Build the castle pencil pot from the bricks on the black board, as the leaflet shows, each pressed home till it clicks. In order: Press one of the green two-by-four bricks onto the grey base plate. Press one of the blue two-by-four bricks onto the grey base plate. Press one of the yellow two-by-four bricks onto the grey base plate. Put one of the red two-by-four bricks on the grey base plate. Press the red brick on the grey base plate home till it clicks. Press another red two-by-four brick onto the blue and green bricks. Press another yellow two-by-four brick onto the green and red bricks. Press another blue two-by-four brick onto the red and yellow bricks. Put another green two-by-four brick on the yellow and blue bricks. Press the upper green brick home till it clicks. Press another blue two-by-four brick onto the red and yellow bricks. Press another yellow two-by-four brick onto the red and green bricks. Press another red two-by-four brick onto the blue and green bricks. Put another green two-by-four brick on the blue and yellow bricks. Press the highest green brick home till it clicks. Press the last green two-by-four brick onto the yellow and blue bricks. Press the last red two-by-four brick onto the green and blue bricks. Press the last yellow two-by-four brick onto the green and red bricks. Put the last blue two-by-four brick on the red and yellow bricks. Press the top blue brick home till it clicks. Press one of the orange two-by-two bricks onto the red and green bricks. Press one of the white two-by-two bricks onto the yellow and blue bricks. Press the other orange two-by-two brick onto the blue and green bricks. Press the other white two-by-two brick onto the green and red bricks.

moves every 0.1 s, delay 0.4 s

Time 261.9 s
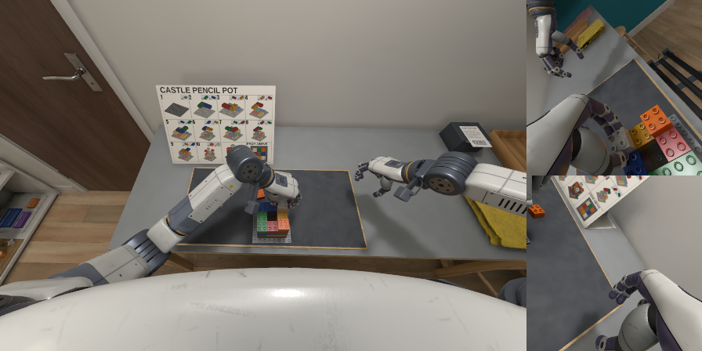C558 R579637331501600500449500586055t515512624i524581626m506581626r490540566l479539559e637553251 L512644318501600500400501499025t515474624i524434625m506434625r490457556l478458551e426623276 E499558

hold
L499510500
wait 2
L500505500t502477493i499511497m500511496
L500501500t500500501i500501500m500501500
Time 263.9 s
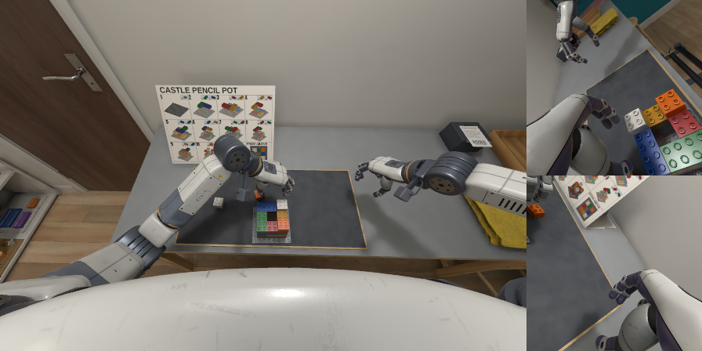C558 R579637331501600500449500586055t515512624i524581626m506581626r490540566l479539559e637553251 L501642329501600500401500485054t515488624i524419625m506419625r490459563l478461557e420622276 E499558

L498514502500499500500
hold
hold
hold
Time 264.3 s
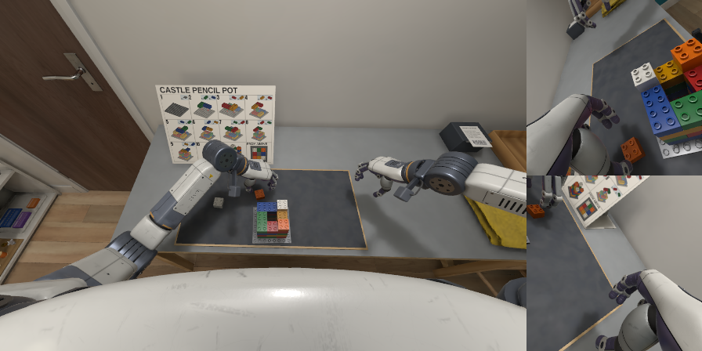C558 R579637331501600500449500586055t515512624i524581626m506581626r490540566l479539559e637553251 L493654337500600500403500475054t515488624i524419625m506419625r490459565l479461559e418622274 E499558

L500507500t500494500i500505500m500505500
L500514500
L500518500i500505500m500505500
L500515500501500500500t500496500i500505500m500505500
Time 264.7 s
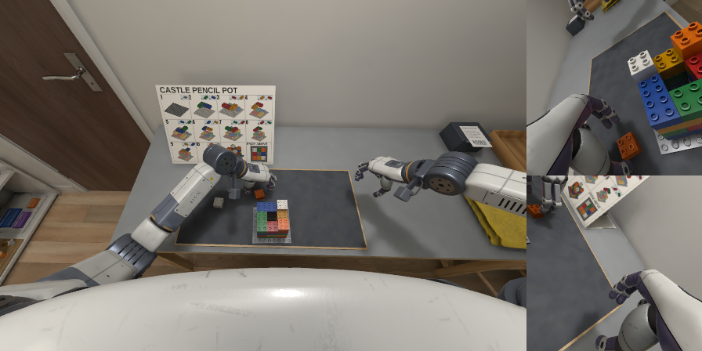C558 R579637331501600500449500586055t515512624i524581626m506581626r490540566l479539559e637553251 L493658338500600500403500474054t515488624i524419625m506419625r490459566l479461560e418623273 E499558

L500511500i500505500m500505500
L500507500t500497500i500505500m500505500
L500504500t500497500i500505500m500505500
Lt500497500i500504500m500505500
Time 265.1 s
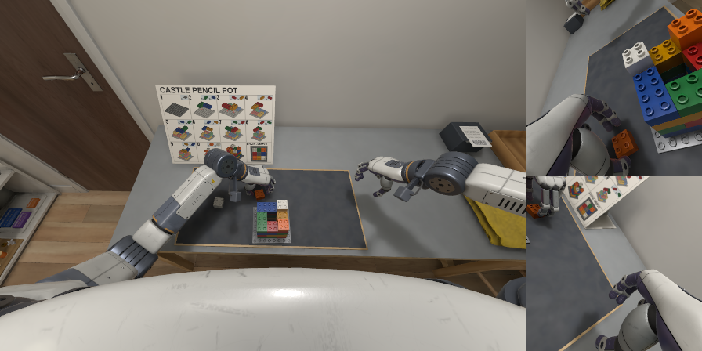C558 R579637331501600500449500586055t515512624i523581626m506581626r490540566l479539559e637553251 L493662338500600500403500474043t515483624i524424625m506424625r490459566l479461560e419623272 E499558

Lt500496500i500505500m500505500
Lt500496500i500505500m500505500
Lt500501500i500502500m500499500
L500499500t501492499i499503499m500503499r500500499l500500499
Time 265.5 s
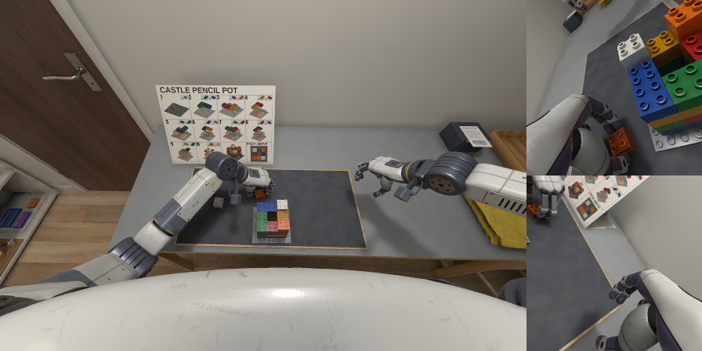C558 R579637331501600500449500586055t515512624i524581626m506581626r490540566l479539559e637553251 L493665338500600501403500474033t515479624i524431625m506431625r490459566l479461560e419624271 E499558

L500493500t502483496i499506498m500507497r500500497l501500498
L500484500t502476494i499510497m499511496l501500497
L500471498500501500500t502478494r500500497
L501462494500503500500t502478494i498512497m499512496r500500497l501500497
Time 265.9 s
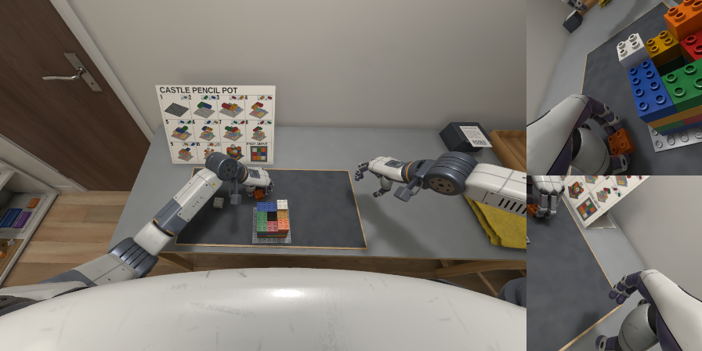C558 R579637331501600500449500586055t515512624i524581626m506581626r490540566l479539559e637553251 L493665338500600501403500474030t515479624i524434626m506433625r490459566l479461560e419624271 E499558

L502455485500506500500r500500497
L502453477499509500500r500500497l500500498
L503456467499512500500r500500497l500500498
L504461463499513500500
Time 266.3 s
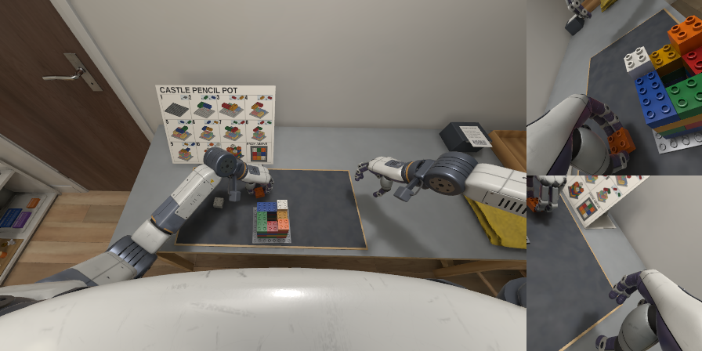C558 R579637331501600500449500586055t515512624i524581626m506581626r490540566l479539559e637553251 L493657337500600501403500475026t515475624i524434625m506434625r490459562l479461557e418623272 E499558

L504475463499513500500r500499498l500499498
L503488470499511500500
L502501481499507500500
L501505493t501477494r499499499l500499499
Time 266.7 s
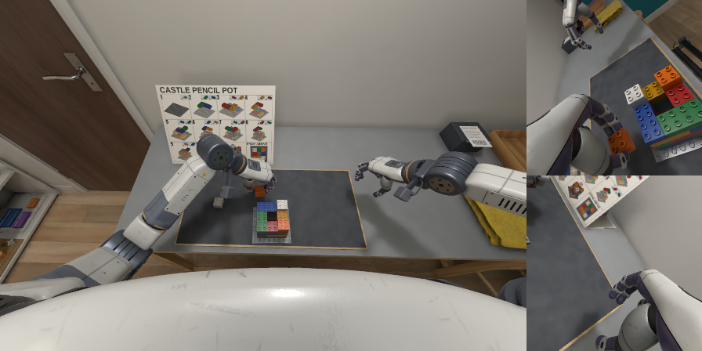C558 R579637331501600500449500586055t515512624i524581626m506581626r490540566l479539559e637553251 L494640328500600501401500487026t515476624i523435625m506435625r490460559l479461553e416621275 E499558

L500505499500501500500
hold
Lt501477493r500499499l500499499
hold
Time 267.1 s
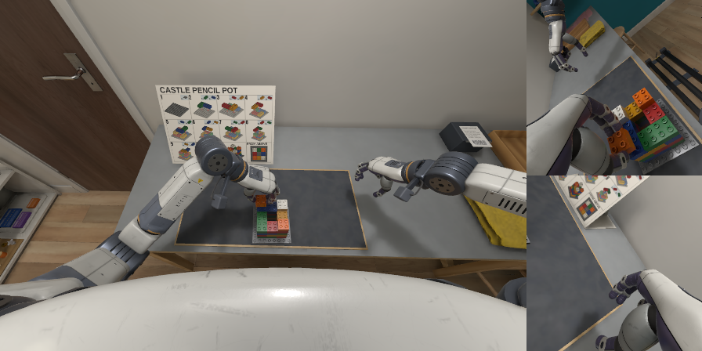C558 R579637331501600500449500586055t515512624i524581626m506581626r490540566l479539559e637553251 L495636318500600500400500500026t515476624i523435625m506435625r490459557l479460552e414621273 E499558

hold
L502506500499501500500
L503511500499502500500
L503514500
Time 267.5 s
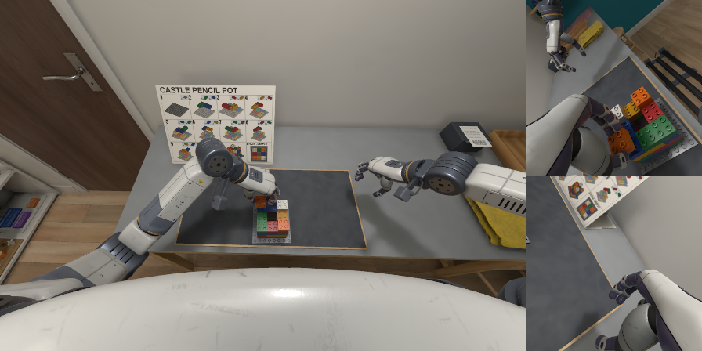C558 R579637331501600500449500586055t515512624i524581626m506581626r490540566l479539559e637553251 L495637318500600500400500500026t515476624i523435625m506435625r490458556l478459551e414621273 E499558

L501513500500501500500
L500509500
L500506500
L500504500
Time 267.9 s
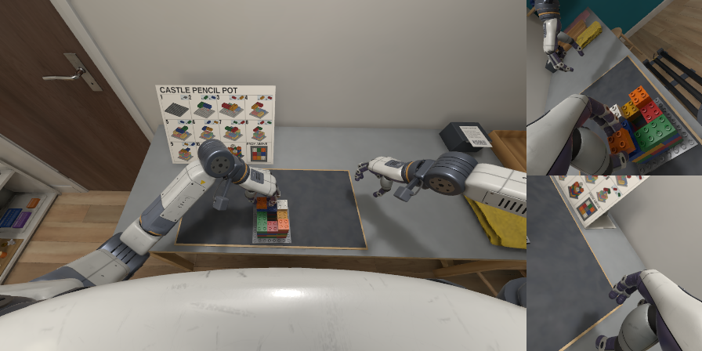C558 R579637331501600500449500586055t515512624i524581626m506581626r490540566l479539559e637553251 L496640318500600499400500502026t514476624i523435626m506435625r490457556l478459551e414621273 E499558

L500504500
hold
hold
hold
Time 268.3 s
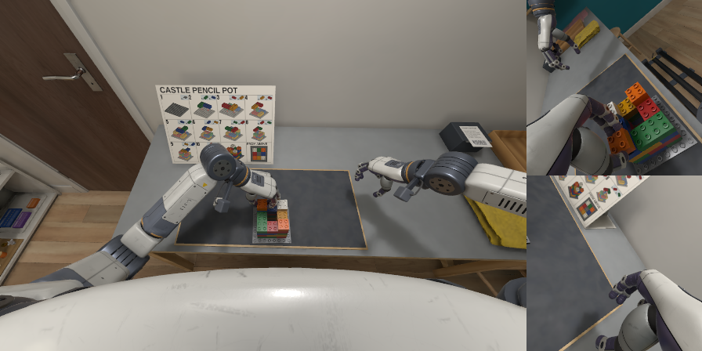C558 R579637331501600500449500586055t515512624i524581626m506581626r490540566l479539559e637553251 L496643318500600499400500502026t514476624i523435626m506435625r490457556l478459551e414622272 E499558

L500504500t503467488i499517494m500516493l500500501
L500507500t504460482i498521492m500520490
L500510500t504458481i497522491m499521490
L500511500l501500500
L500510499t504458481i497522492
L500511500
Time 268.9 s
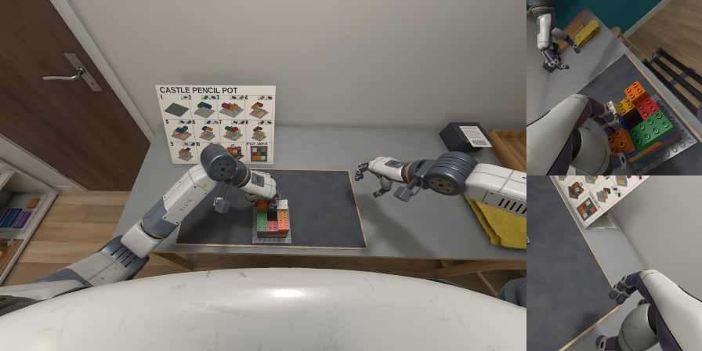C558 R579637331501600500449500586055t515512624i524581626m506581626r490540566l479539559e637553251 L496644318500600500400500502026t515476624i523435625m506435625r490457556l478459551e414622272 E499558

Lt506457481
hold
hold
hold
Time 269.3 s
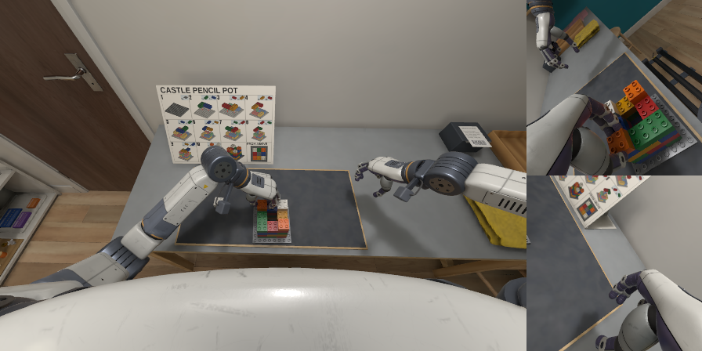C558 R579637331501600501449500586055t515512624i524581626m506581626r490540566l479539559e637553252 L496645318501600500400501502025t514476624i523436625m505436625r490457556l478458551e414622272 E499558

hold
L499506500t502477493i499511497m500511496
L499501500t499500500i500501500m500501500
L499501500t500502500i500498500m500498500
L499500500t500504500i500496500m500496500
L499500500t501508500i500490500m500490500r500501502l500501501
L500497500t501512500i500483500m500483500r500503503l501503503
L499488501t501508500i500488500m501488500r500502506l501502505
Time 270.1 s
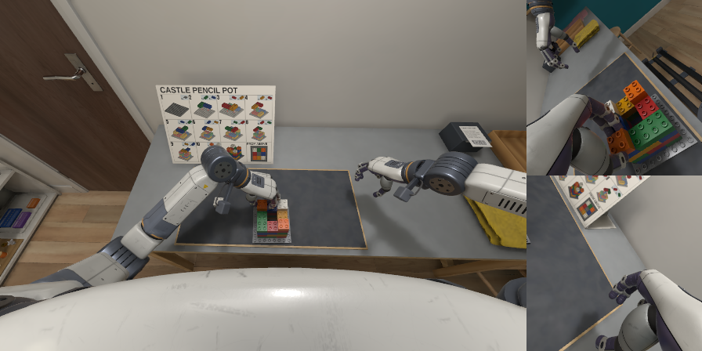C558 R579637331501600500449500586055t515512624i524581626m506581626r490540566l479539559e637553252 L496644318500600500400500502027t514477624i524435625m505435625r490457556l478458551e414622271 E499558

L495479502t500503500i500495500r500501504
L478481507500502500500
L460491512500503500500t500499500r500500502l500500502
L445504516500503500500r500500502
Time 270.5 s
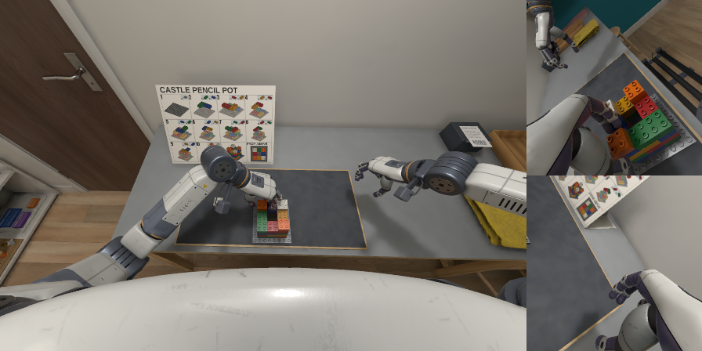C558 R579637331501600500449500586055t515512624i524581626m506581626r490540566l479539559e637553251 L496644318500600499400500502046t515485624i524424626m505424625r490459558l478460552e414622271 E499558

L443514517500503500500r500500502l500500502
L443522516500503500500r500500502l500500502
L448527516500503500500r500500502
L454531514r500500502
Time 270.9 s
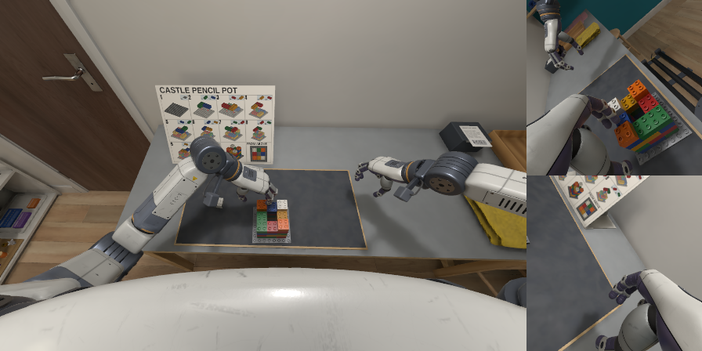C558 R579637331500600500449500586055t515512624i523581626m506581626r490540566l479539559e636553251 L488638320500600500400500504055t515488624i524419626m506418625r490460562l479461557e409620273 E499558

L463532511500502501500
L474529507
L486523504
L495514501
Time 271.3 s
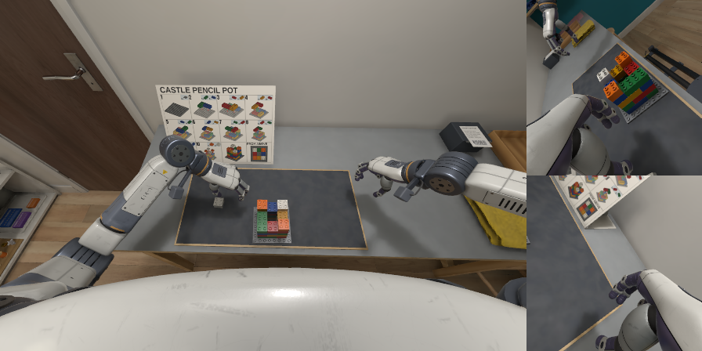C558 R579637331501600500449500586055t515512624i523581626m506581626r490540566l479539559e637553251 L467645326501600500400501508054t515488624i524419626m506418625r490460565l478461559e397615268 E499558

L499506500
hold
hold
L500508500500501500500t500495500i500505500m500504500
